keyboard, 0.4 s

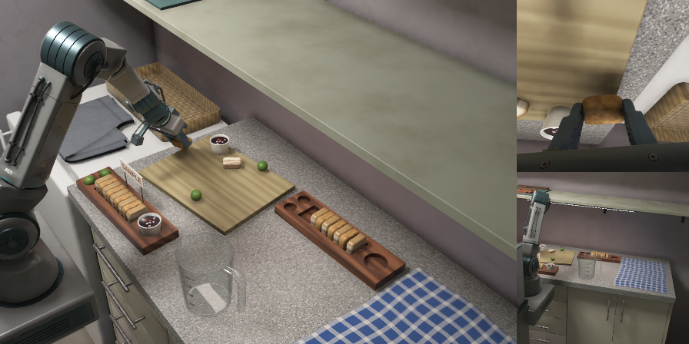R -222 908 1364, 29 86 42, -84 2 55, 43. Base. Camera 979, 0 60 80, 100 0 0

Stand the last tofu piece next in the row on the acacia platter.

> r4 x1
